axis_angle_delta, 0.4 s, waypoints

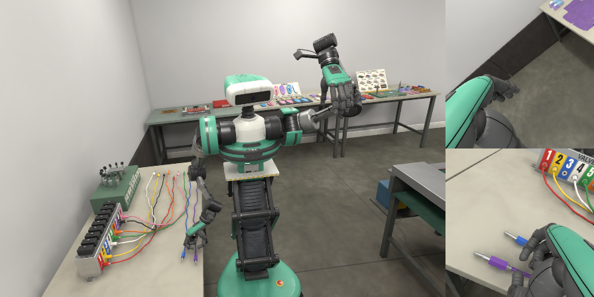R 309 -321 846, 34 0 -94, 1 -100 0, 7, tips 18 32 107, 18 63 108, 7 44 74, -10 40 66, -21 39 60. L 407 223 1500, 0 0 -100, -100 0 0, 96, tips 15 12 123, 21 -106 124, 4 -106 125, -13 -107 122, -28 -104 102. Base. Camera 1262 -183 1766, -91 3 -40, 7 99 -9

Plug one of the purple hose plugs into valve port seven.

right position: 1.0 -0.5 -3.3; rotation: 0.05 0.11 0.99 0.5; gripper: 0.7; thumb: 0.0 0.0 0.0; index: 0.0 0.0 0.0; middle: 0.0 0.0 -0.1; ring: 0.0 0.0 -0.1; little: 0.0 0.0 0.0
left position: 0.0 0.0 0.0
base: 0.0 0.0 0.0
